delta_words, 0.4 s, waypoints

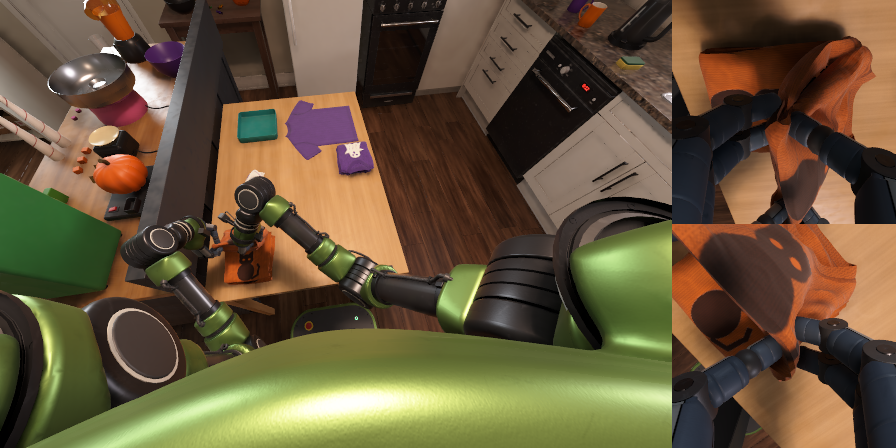R -268 670 265, -22 97 14, 40 -4 91, 3, tips 0 -9 142, 12 12 145, -12 12 145. L -379 671 250, 8 100 6, 0 -6 100, 3, tips 0 9 142, 12 -10 145, -12 -11 145. Base. Camera 822, 0 90 44, 100 0 0

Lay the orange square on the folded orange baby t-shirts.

R right 5 down 39 near 36 ccw 1 tipright 1 close 3t500521488i500483492m500482491 L right 5 down 40 near 35 tipnear 2 ccw 1 tipleft 1 close 3t500480489i500518491m500519492 B500500500
